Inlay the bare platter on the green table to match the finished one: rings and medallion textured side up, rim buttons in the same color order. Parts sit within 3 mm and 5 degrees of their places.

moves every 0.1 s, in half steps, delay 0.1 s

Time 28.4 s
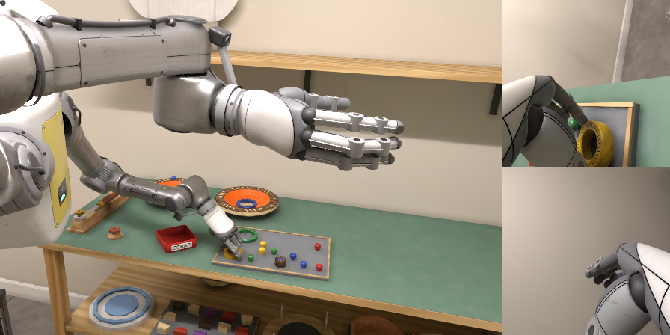C521 R537532378597500525525513404104t509490633i525612635m507613635r489613631e431521325 L492683548538589524441504580039t512489634i517414636m507453580r489457571e377638586

Lt500502500i500501500
Lt500497500i500504499m500500499r500500499
Lt500491500i500508499m500500497r500500497
Lt501489499i501511498m500500496r500500497
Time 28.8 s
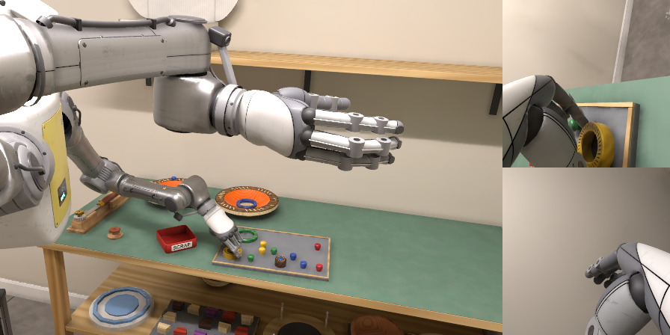C521 R537532378597500525525513404104t509490633i525612635m507613635r489613631e431521325 L492683548538589524441504580038t512489634i516417635m507453580r489457571e377638586

Lt500489499r500500497
Lt500488499i501512498m500500497r500500497
Lt501488499m500500497r500500497
Lt501488499m500500497r500500497
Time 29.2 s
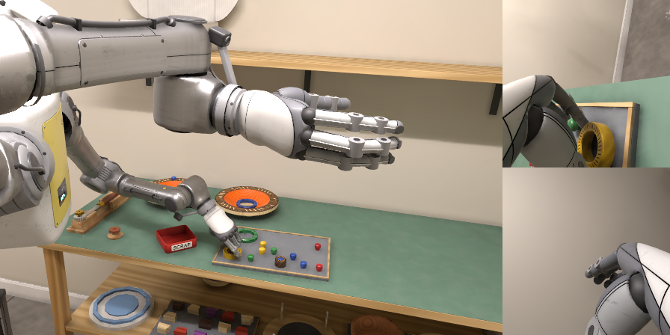C521 R537532378597500525525513404104t509490633i525612635m507613635r489613631e431521325 L492683548538589524441504580036t512488634i516418635m507453575r489456567e377638586

Lt500488499i501511499m500500497r500499497
L499496499t500488499m500500497r500499497
L499480499t500488499m500500497r500499497
L499460501t500489499m500500497r500499498
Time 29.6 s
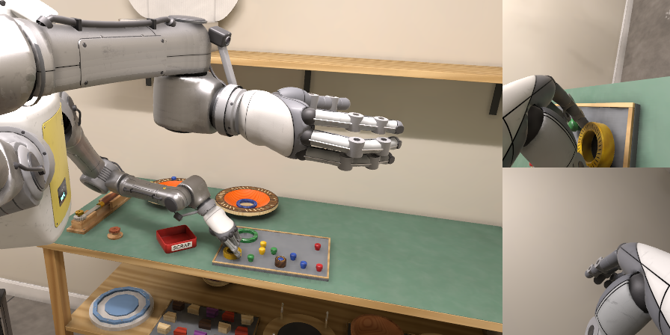C521 R537532378597500525525513404104t509490633i525612635m507613635r489613631e431521325 L492683548538589524441504580036t512488634i516418636m507453571r489455563e377638586

L500442514500496500500t500489499m500499497r500499498
L501434531500492500500t500489499r500498499
L504442559500488500500t500488499
L508458586500484500500t500488499e496470527
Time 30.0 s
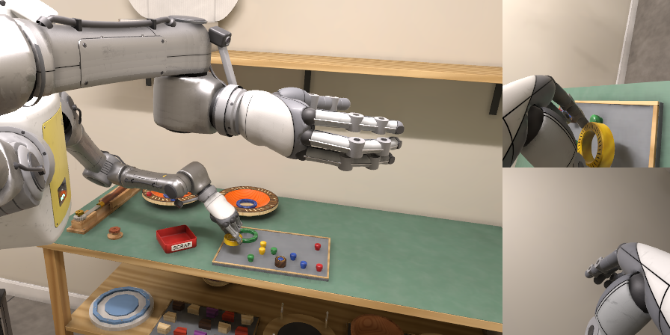C521 R537532378597500525525513404104t509490633i525612635m507613635r489613631e431521325 L493671553538589525438504578037t512488634i516418636m507452568r489454560e378634590

L512474603500480500500t500488499
L512484606500476500500t500488499
L513490607501474499500t500489499
L512496606501474499500t500489499
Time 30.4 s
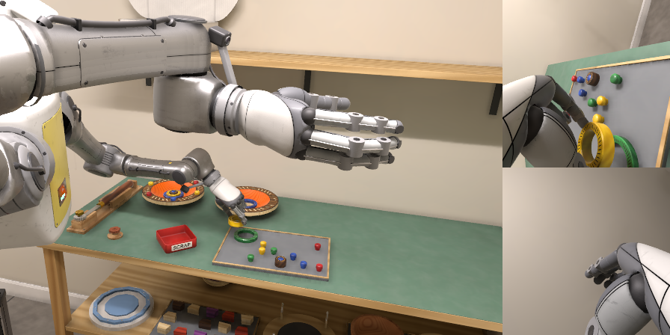C521 R537532378597500525525513404104t509490633i525612635m507613635r489613631e431521325 L495666574533589530426504568037t512488634i516418636m507452568r489453560e377628595

L512498606503472500500t500488499
L512498606503472500500t500488499
L513498607500472500500t500488499
L512498606500474500500t499488499
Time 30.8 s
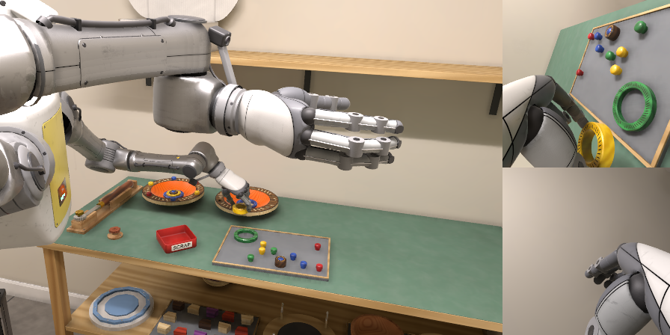C521 R537532378597500525525513404104t509490633i525612635m507613635r489613631e431521325 L498666597526589536415504552037t512488634i516418636m507452568r489453560e377625597

L510498607501474499500t499488499
L512502606503476500500t499488499
L512504600503480500500t499488499
L510508593501484499500t499488499
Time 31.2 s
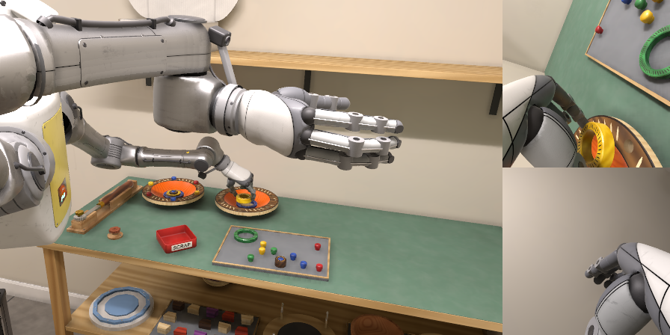C521 R537532379597500525525513404104t509490633i525612635m507613635r489613631e431521325 L501667620519590540407504536037t512488634i516418636m507452568r489453560e381623599

L508512583501490499500t499488499
L507518573t499488499
L504526554503498500500t499488499
L502532535t499488499
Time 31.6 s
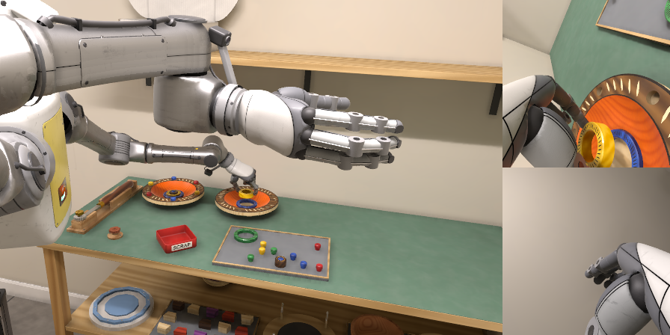C521 R537532379597500525525513404104t509490633i525612635m507613635r489613631e431521325 L503670637517589541405504530037t512488634i516418636m507452568r489453560e387619600

L500534517t499488499
L499526504t499488499
L497516497t499488499
Lt499488499
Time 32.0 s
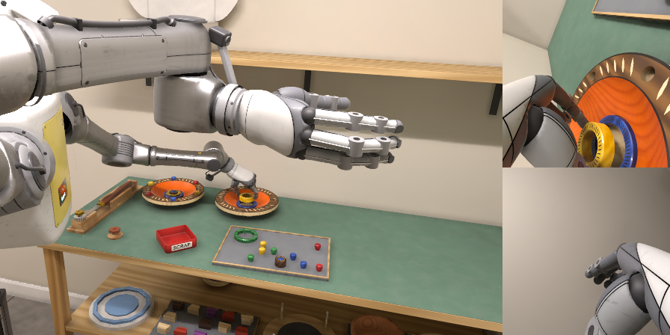C521 R537532379597500525525513404104t509490633i525612635m507613635r489613631e431521325 L503677641517589542405504530037t512488634i516418636m507452568r489453560e390620599

L499498499t499488499
Lt499488499
Lt499488499
Lt499489499
Lt499489499
L500496497t499488499
Lt499488499
Lt499488499
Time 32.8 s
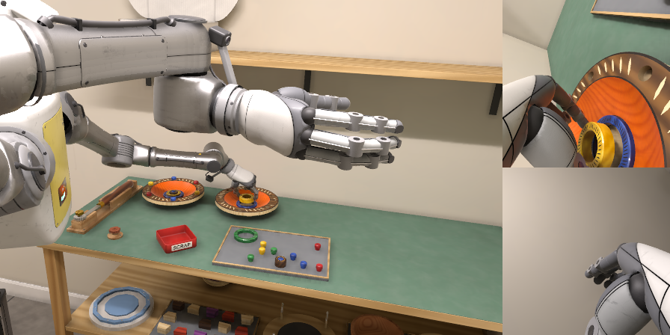C521 R537532379597500525525513404104t509490633i525612635m507613635r489613631e431521325 L503677641517589542405504530037t512488634i516418636m507452568r489453560e390621599

Lt499488499
Lt498488499
L496502499504500499500t498488499
L497510497513500496500t498488499
L497514497515500496500t498488499
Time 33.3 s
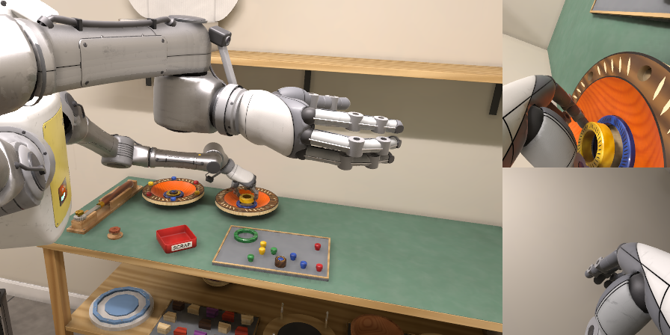C521 R537532379597500525525513404104t509490633i525612635m507613635r489613631e431521325 L503677641517588544405503530037t512488634i516418636m507452568r489453560e390621599

L499512496510500496500t498488499
L497508497t498488499
L499504496t498488499
L497500497497500500500t498488499
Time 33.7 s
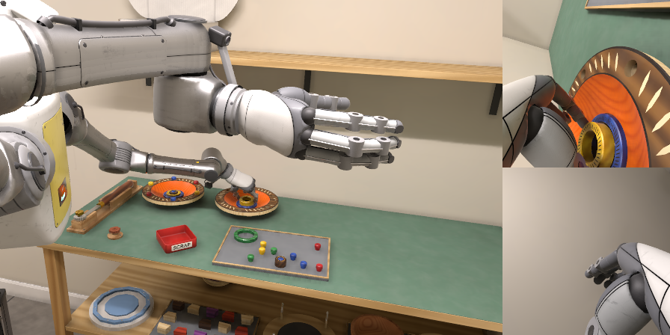C521 R537532379597500525525513404104t509490633i525612635m507613635r489613631e431521325 L503680640519585549405504530037t512488634i516418636m507452568r489453560e388625596

L499500499492500503500t498488499
L499500501487500504500t498488499
L500500503489500503500t498488499
L497500503493500502500t498488499
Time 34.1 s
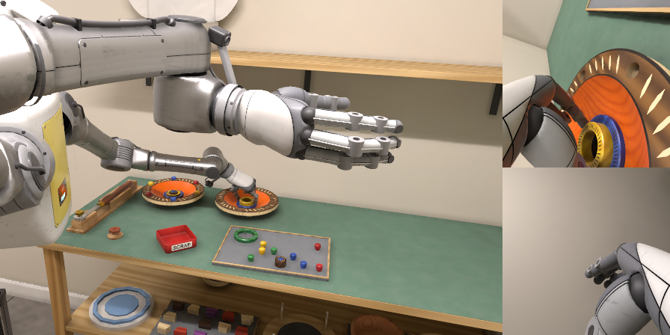C521 R537532379597500525525513404104t509490633i525612635m507613635r489613631e431521325 L503681640517588544405504530037t512488634i516418636m507452568r489453560e390624597

Lt498488499
Lt498489499
Lt498489499
Lt498488499
Lt499494500i501506500
Lt500500499i500501500
